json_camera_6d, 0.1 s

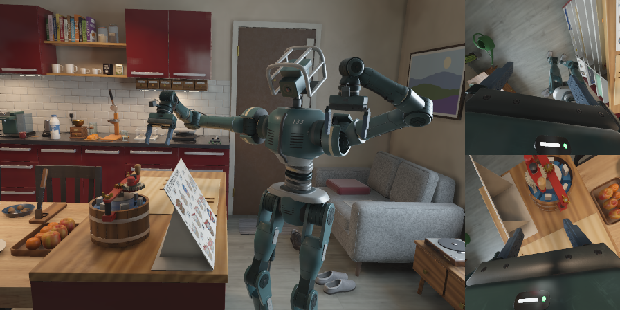R -312 -56 1410, -15 93 -33, -97 -8 22, 80. L 371 -74 1121, -3 98 20, -78 -15 60, 110. Base. Camera 564, 3 -98 -20
{"right": {"position": [-0.312, -0.056, 1.410], "rotation": [-0.177, -0.357, -0.917, -0.972, -0.082, 0.220], "gripper": 0.080}, "left": {"position": [0.371, -0.074, 1.121], "rotation": [-0.621, 0.139, -0.771, -0.783, -0.147, 0.604], "gripper": 0.110}, "base": [0.000, 0.000, 0.000]}

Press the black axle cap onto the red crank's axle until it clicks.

{"right": {"position": [-0.300, -0.069, 1.457], "rotation": [-0.178, -0.352, -0.919, -0.973, -0.076, 0.217], "gripper": 0.080}, "left": {"position": [0.371, -0.074, 1.121], "rotation": [-0.621, 0.138, -0.771, -0.783, -0.147, 0.605], "gripper": 0.110}, "base": [0.000, 0.000, 0.000]}
